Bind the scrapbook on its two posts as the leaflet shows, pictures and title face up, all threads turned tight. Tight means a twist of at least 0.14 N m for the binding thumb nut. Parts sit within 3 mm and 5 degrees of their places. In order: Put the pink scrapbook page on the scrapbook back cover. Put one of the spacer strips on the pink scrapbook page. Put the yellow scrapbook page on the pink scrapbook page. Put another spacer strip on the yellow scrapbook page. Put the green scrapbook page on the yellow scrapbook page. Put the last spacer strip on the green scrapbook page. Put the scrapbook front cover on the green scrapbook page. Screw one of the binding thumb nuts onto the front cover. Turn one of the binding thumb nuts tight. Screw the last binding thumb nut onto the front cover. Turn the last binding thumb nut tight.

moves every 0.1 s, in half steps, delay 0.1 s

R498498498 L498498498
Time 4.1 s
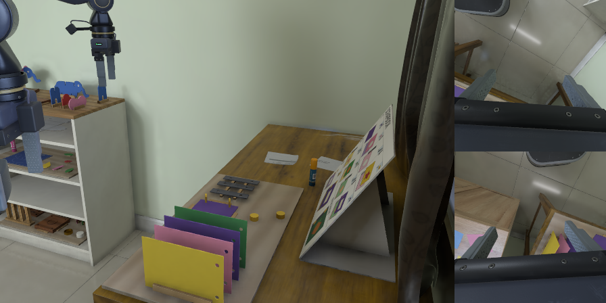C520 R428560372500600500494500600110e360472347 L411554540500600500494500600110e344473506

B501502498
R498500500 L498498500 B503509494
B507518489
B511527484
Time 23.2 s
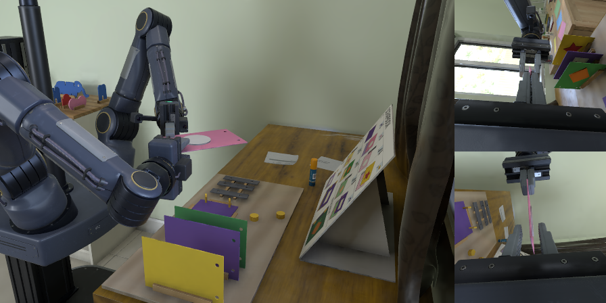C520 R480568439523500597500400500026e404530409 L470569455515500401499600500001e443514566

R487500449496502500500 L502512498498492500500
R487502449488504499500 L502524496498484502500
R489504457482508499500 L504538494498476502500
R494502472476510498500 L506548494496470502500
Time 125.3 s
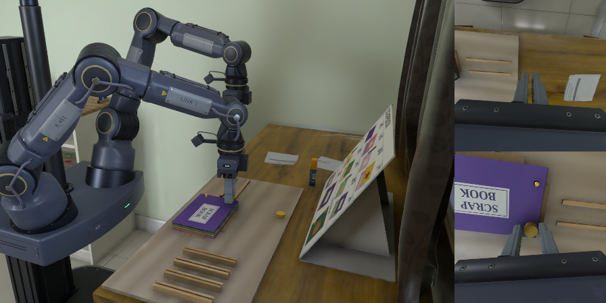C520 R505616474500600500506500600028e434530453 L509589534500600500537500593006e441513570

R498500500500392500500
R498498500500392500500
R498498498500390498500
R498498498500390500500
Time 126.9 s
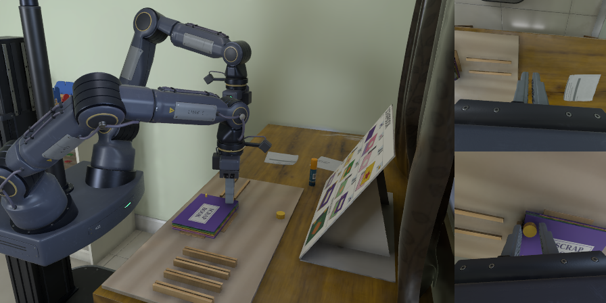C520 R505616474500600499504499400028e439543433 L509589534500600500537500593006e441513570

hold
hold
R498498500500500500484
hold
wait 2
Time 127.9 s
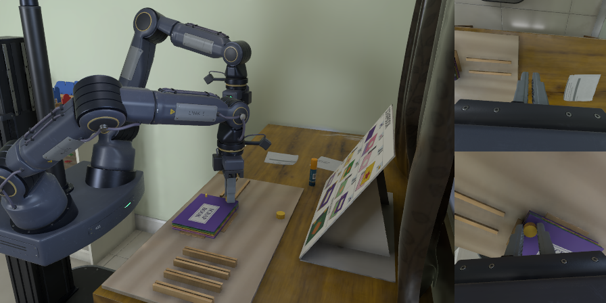C520 R505617474499600499516500401021e440544433 L509589534500600500537500593006e441513570

R498498498500594500500
R498498498500608500500
R498498498500610500500
R498498498498610500500
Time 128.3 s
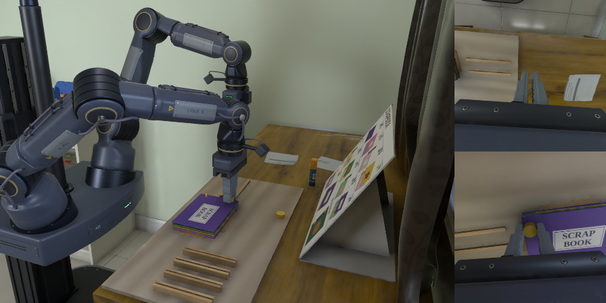C520 R505617474499600500450500413021e439541436 L509589535500600500537500593006e441513570

R498498498498610500500
R498498498498610500500
R498498498498608500500
R498498498498608500500
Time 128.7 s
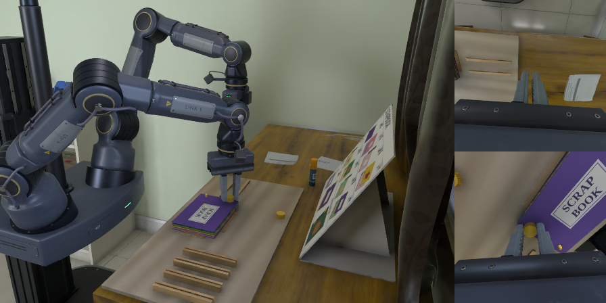C520 R505617474500600500403500477021e437537440 L509589534500600500537500593006e441513570

R498498498500608500500
R498498498500610500500
R498498498498610500500
R498498498498612500500
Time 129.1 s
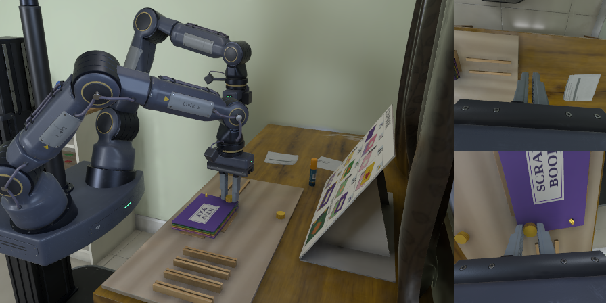C520 R505617474500600501416500554021e436534445 L509589534500600500537500593006e441513570

R498498498500610500500
R498498498500610500500e497494518
R498498498500608500500
R498498498500608500500
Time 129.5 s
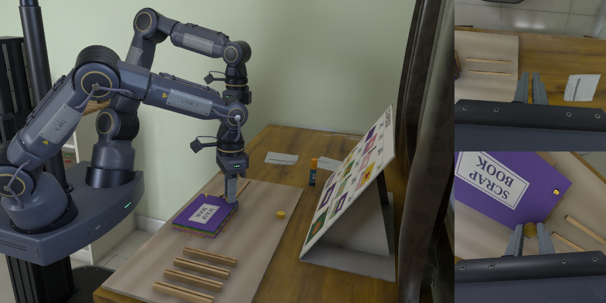C520 R505617474500600500482500598021e434531450 L509589535500600500537500593006e441513570

R498498498500608500500
R498498498500612500500
R498498498500610500500
R498498498500608500500
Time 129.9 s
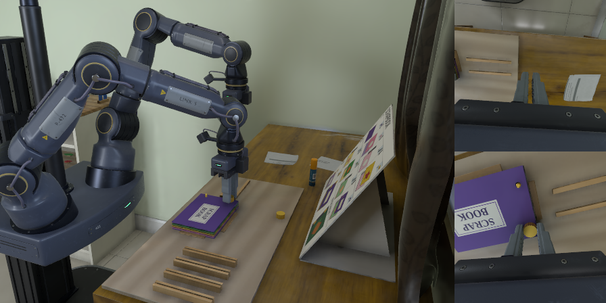C520 R505617474500600500558499582021e433530456 L509589535500600500537500593006e441513570

R498498498498610500500
R498498498498610500500
R498498498500610500500
R498498498500610500500
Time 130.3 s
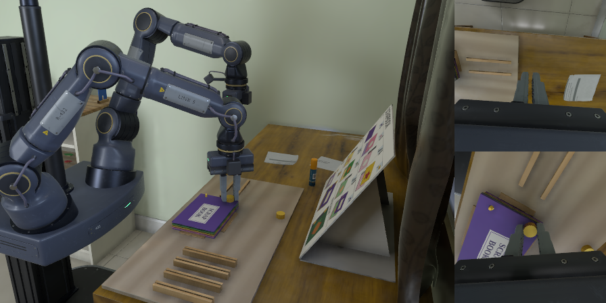C520 R505617474500600500599500514021e432529463 L509589535500600500537500593006e441513570

R498498498500610500500
R498500498500610500500
R498500498498608500500
R498498498498608500500
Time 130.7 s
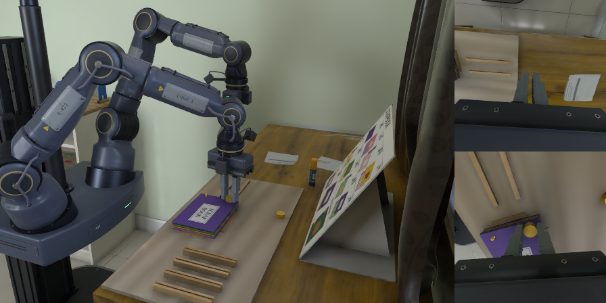C520 R505617474500600500579500438021e432529470 L509589535500600500537500593006e441513570

R498498498500594500500
R498498498500554500500
hold
hold
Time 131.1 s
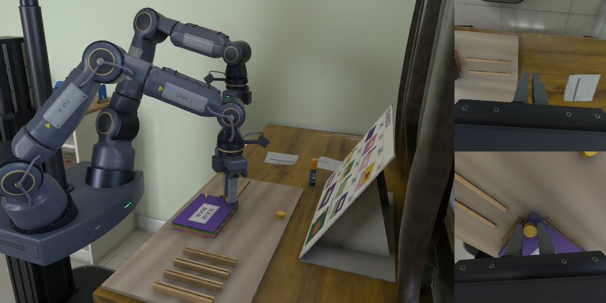C520 R505617474500600500536500407021e432530476 L509589535500600500537500593006e441513570

R498498498500500500510
R498498498500500500507
hold
hold
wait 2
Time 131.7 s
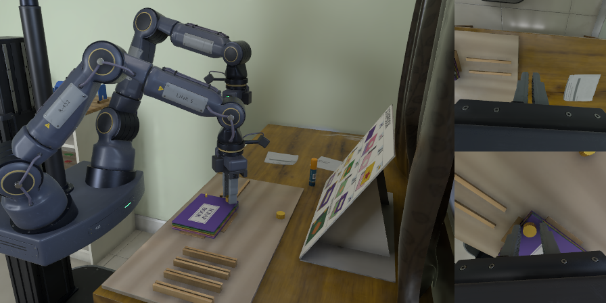C520 R505617474500600500536500407028e432530476 L509589534500600500537500593006e441513570

R498500500500496500500
R498500500500462500500
R498498498500420500500
R498498498500398500500
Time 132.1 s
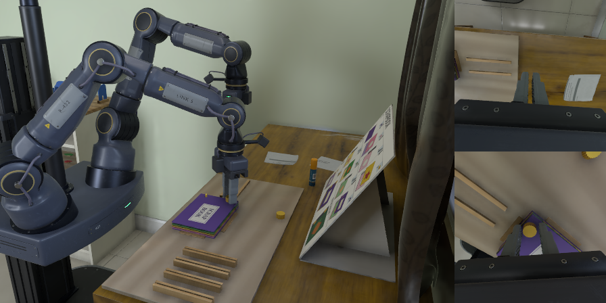C520 R505617474500600500546500411028e432530475 L509589535500600500537500593006e441513570

R498498500500390500500
R498498500502392500500
R498498500502390500500
R498500498500390500500
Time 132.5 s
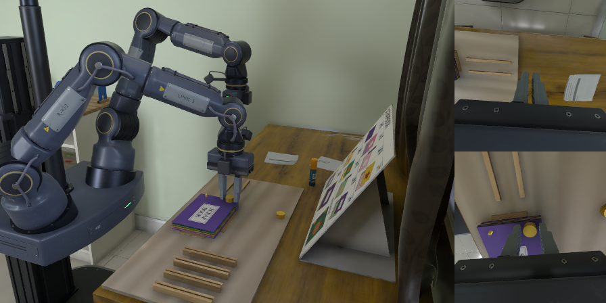C520 R505617474500600500595500469028e432529468 L509589535500600500537500593006e441513570

R498498498500388500500
R498498498500392500500
R498498500502392500500
R496500500502388500500
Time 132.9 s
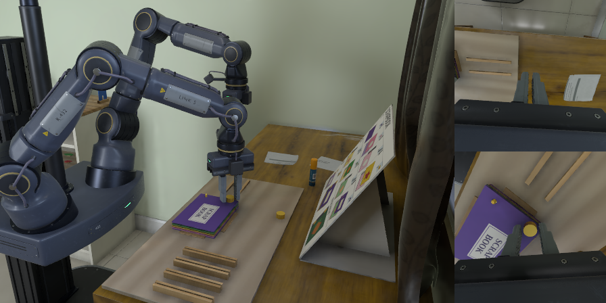C520 R505617474500600500588500547028e433529461 L509589534500600500537500593006e441513570

R498498500500390500500
R498498500500390500500
R498498500500392500500
R498498498500392500500
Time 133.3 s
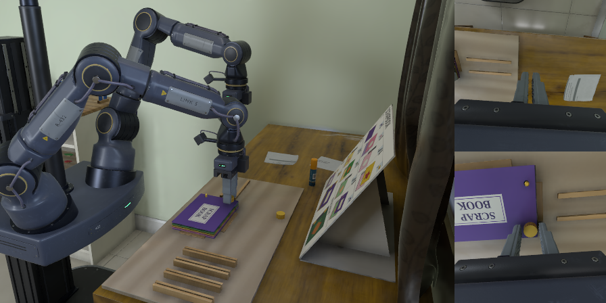C520 R505617474500600500526500597028e434530455 L509589534500600500537500593006e441513570

R498498498500388500500
R498500500502390500500
R498500500502390500500
R498498500500390498500
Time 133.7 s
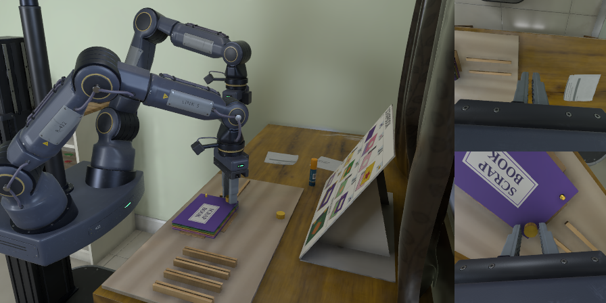C520 R505617474500600500448500585028e435532449 L509589534500600500537500593006e441513570

R498498500500390498500
R498498498500388500500
R498500498500392500500
R498500500500390500500
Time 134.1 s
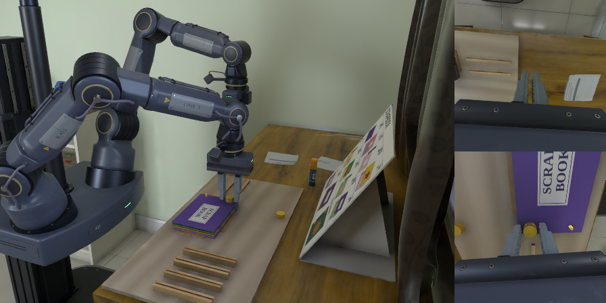C520 R505617474500600500402500521028e436535443 L509589534500600500537500593006e441513570

R496500500500390500500
R498498500500392500500
R498498500500388500500
R498498500500390500500
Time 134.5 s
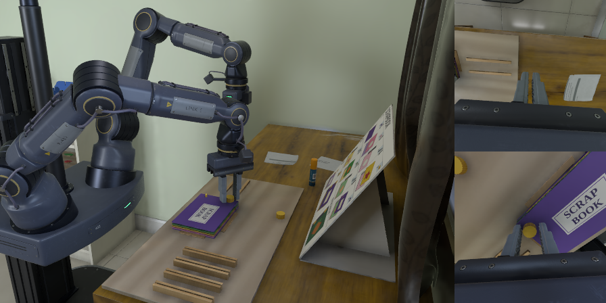C520 R505617474499600500417499444028e438538439 L509589534500600500537500593006e441513570

R498500500502392500500
R498500498502390500500
R498498498500392498500
R498498500500426498500e507518484
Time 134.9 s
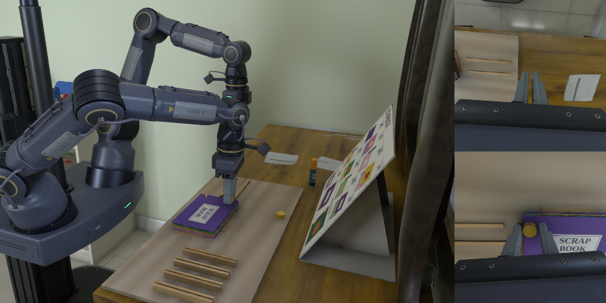C520 R505617474499600500484500401028e439542435 L509589534500600500537500593006e441513570

R498498500500468500500
hold
hold
R498498500500502500484
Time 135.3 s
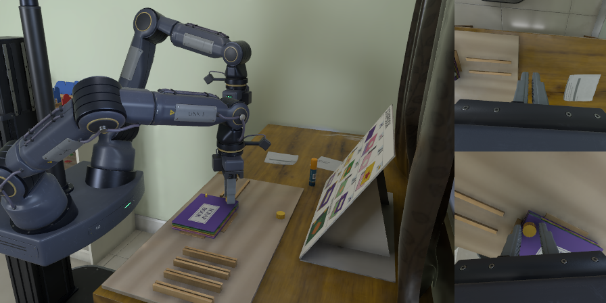C520 R505617474500600500517500402028e440544432 L509589534500600500537500593006e441513570

hold
hold
hold
hold
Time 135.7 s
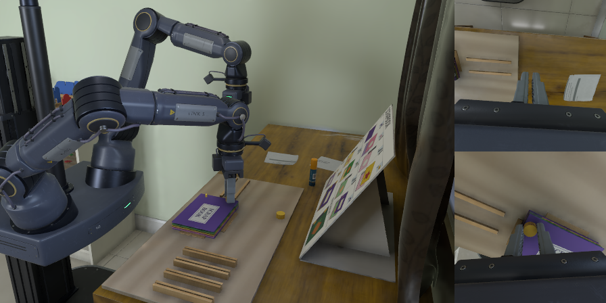C520 R505617474500600500517500401021e440544433 L509589534500600500537500593006e441513570

hold
R498500498500502500500
R498500498500536500500
R498500498500580500500
R498500498500604500500
R498500498498610500500
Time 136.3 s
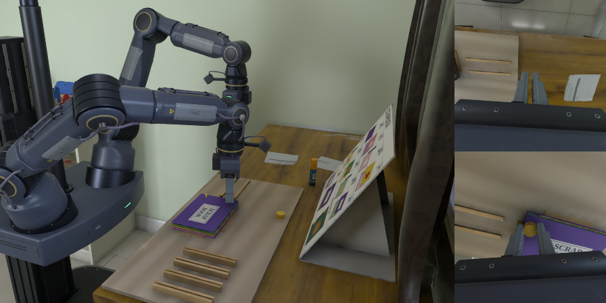C520 R505617474500600500490500401021e439543434 L509589534500600500537500593006e441513570

R498500498498608500500
R498500498498612500500
R498500498500610500500
R498500498500612500500
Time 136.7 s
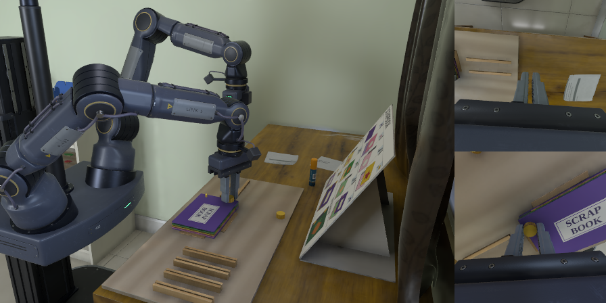C520 R505617474500600500421500438021e438539438 L509589535500600500537500593006e441513570

R498500498498610500500
R498500498498612500500
R498500498500612500500
R498500498500612500500
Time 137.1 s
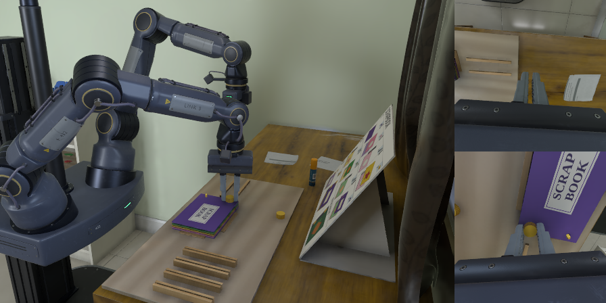C520 R505617474500600500401500515021e436535443 L509589534500600500537500593006e441513570

R498500498500610502500
R498500498500612502500
R498500498498612500500
R498500498498610500500
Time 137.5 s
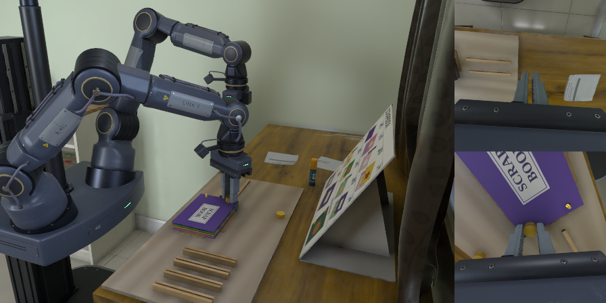C520 R505617474500600501443499582021e435533448 L509589534500600500537500593006e441513570

R498500498500608500500
R498500498500610500500
R498500498500610500500
R498500498498608500500
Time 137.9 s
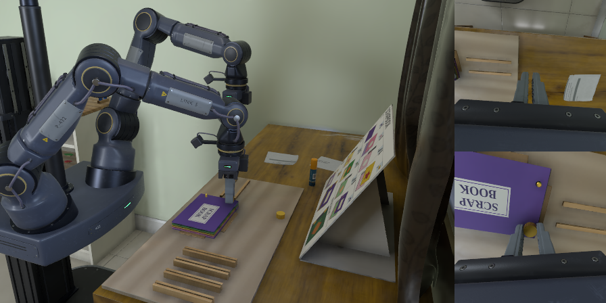C520 R505617474500600501521499598021e434530454 L509589535500600500537500593006e441513570

R498500498498608500500
R498500498500610500500
R498500498500610500500e498498524
R498500498498608500500
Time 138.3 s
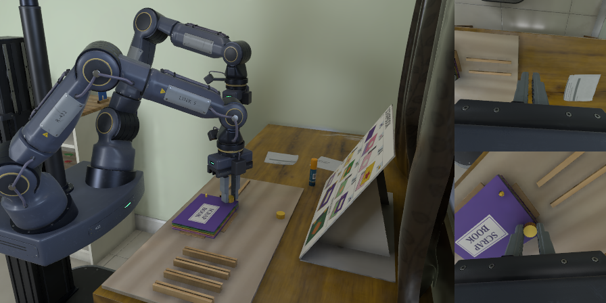C520 R505617474500600500586500552021e433529461 L509589535500600500537500593006e441513570

R498500498498610500500
R498500498500612500500
R498500498500610500500
R498500498498610500500
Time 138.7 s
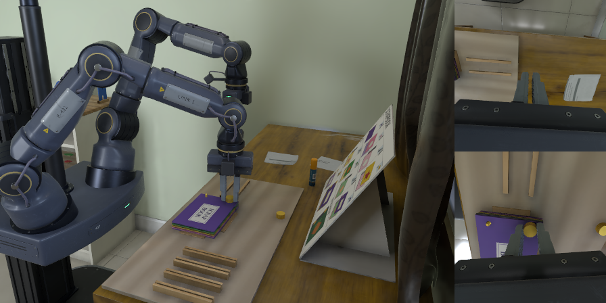C520 R505617474500600500597500474021e432529467 L509589535500600500537500593006e441513570

R498500498498610500500
R498500498500606500500
R498498498500574500500
R498498498498530500500
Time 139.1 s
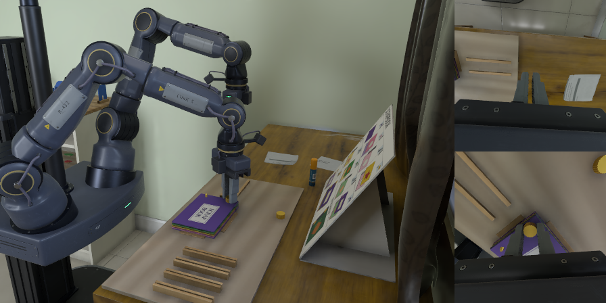C520 R505617474500600500548500412021e432530474 L509589535500600500537500593006e441513570

hold
hold
R498498498500498498510
R498498498500498498507
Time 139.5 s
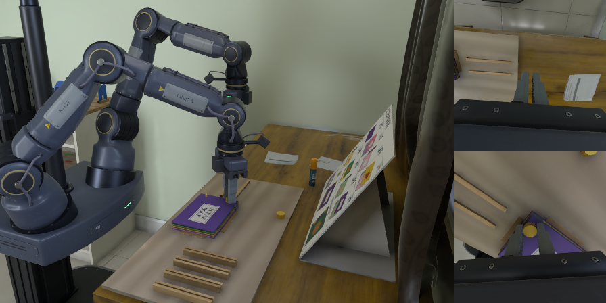C520 R505617474499600500536500407021e432530476 L509589535500600500537500593006e441513570

R498498498500500500500
hold
R498500500500496500500
R498500500500464500500
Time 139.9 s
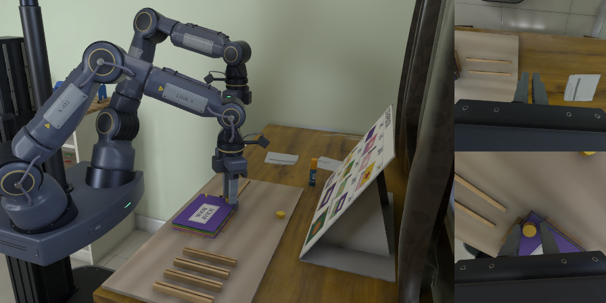C520 R505617474500600500536500407028e432530476 L509589534500600500537500593006e441513570

R498500500500420500500
R498498498500396498500
R498498498500390498500
R498498498500390500500
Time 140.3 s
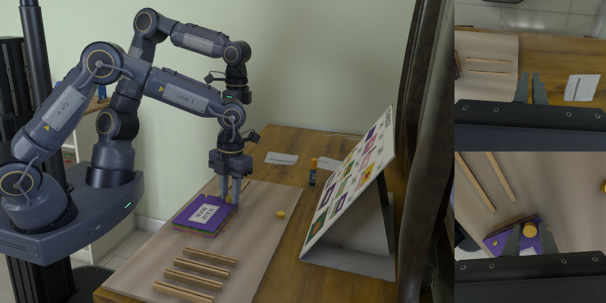C520 R505617474500600499582499443028e432529471 L509589534500600500537500593006e441513570

R498498500500392500500
R498498500500392500500
R498498500500390500500
R498498500500390502500
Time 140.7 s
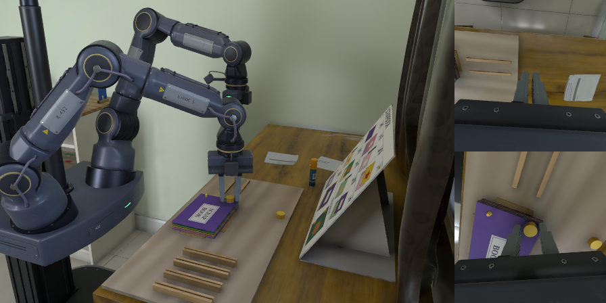C520 R505617474501600499598500520028e432529464 L509589534500600500537500593006e441513570

R498498500502392500500
R498498498502390500500
R498500498500388500500
R498498500500392500500
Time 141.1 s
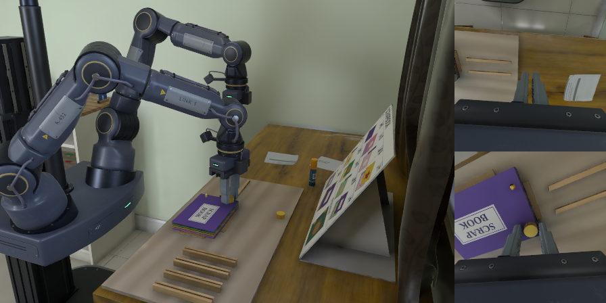C520 R505617474500600500553500585028e433530457 L509589534500600500537500593006e441513570

R498498500500390500500
R498498498500392500500
R498500500500390500500
R498500500500388500500
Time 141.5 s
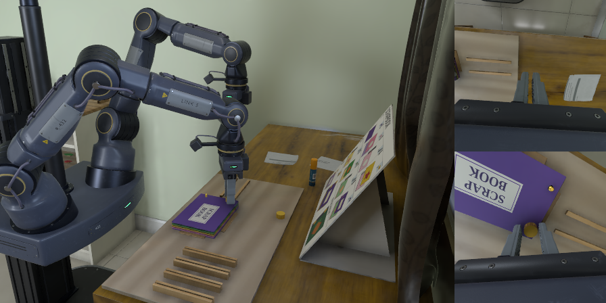C520 R505617474500600500475500597028e434531451 L509589534500600500537500593006e441513570

R498498500500392500500
R498498500500392500500
R498498500502388500500
R498500498502390500500
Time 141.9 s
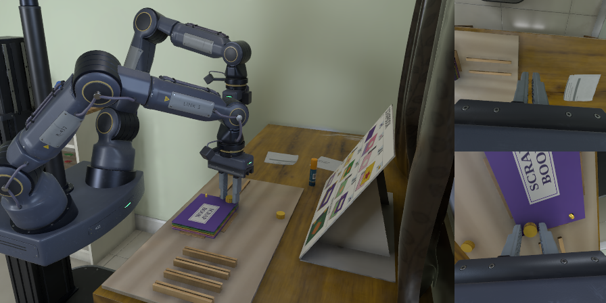C520 R505617474500600500413500549028e436534446 L509589534500600500537500593006e441513570

R498500498500390500500
R496500500500390500500
R498498500500390500500
R498498500500390498500
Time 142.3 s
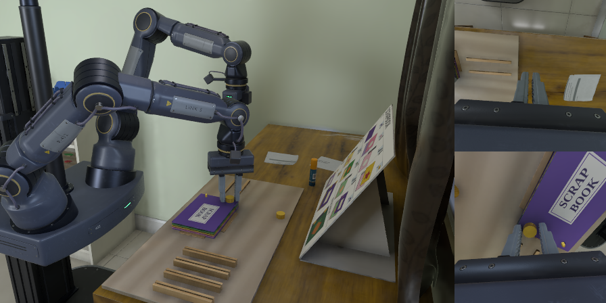C520 R505617474499600500404499471028e437537441 L509589534500600500537500593006e441513570

R498498500502390498500
R498500500500390500500
R498500500500390500500
R498498500500388500500e511524477
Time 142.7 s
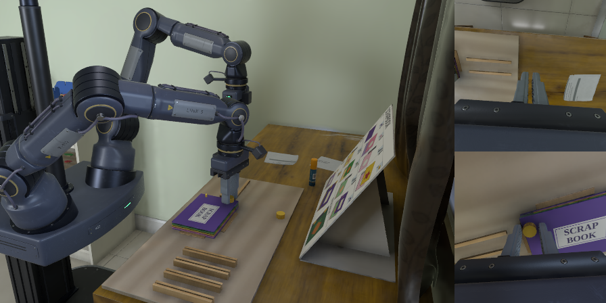C520 R505617474500600500456499410028e438540437 L509589534500600500537500593006e441513570

R498498498500396500500
R498498498500426500500
R498500500500470500500
hold
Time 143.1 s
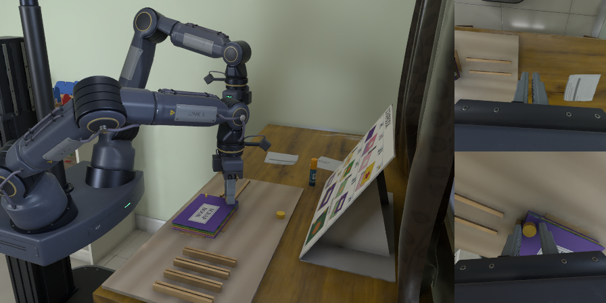C520 R505617474500600499517499401028e440544433 L509589534500600500537500593006e441513570

hold
R498498498502502500479
hold
R498498500500500500500
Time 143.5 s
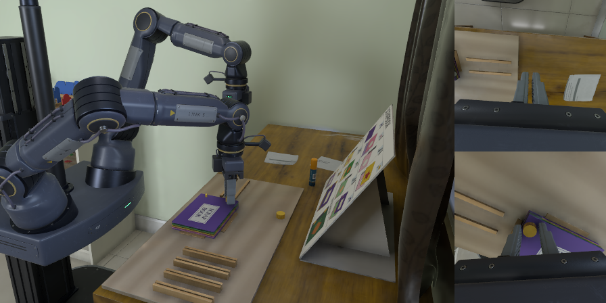C520 R505617474499600500517500401028e440544432 L509589534500600500537500593006e441513570

hold
R500498498500502498500
R500498498500534498500
R500498498498574500500
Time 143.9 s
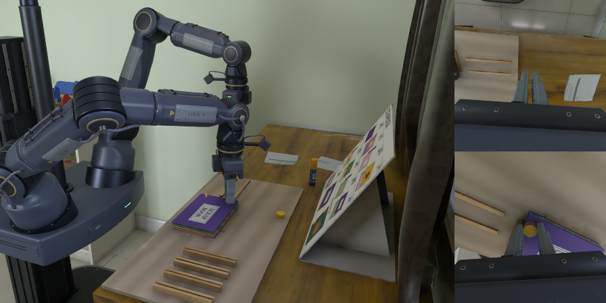C520 R505617474500600500515500401021e440544432 L509589534500600500537500593006e441513570

R498498498498598500500
R498498498498604500500
R498498498498602500500
R498498498498602500500
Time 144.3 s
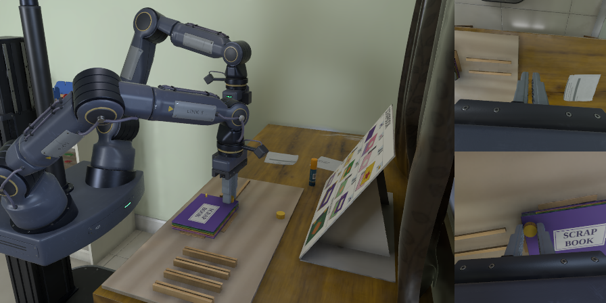C520 R505617474500600500447500415021e439541436 L509589534500600500537500593006e441513570

R498498498498602500500
R498498498500602500500
R498498496500602500500
R498498496498602500500
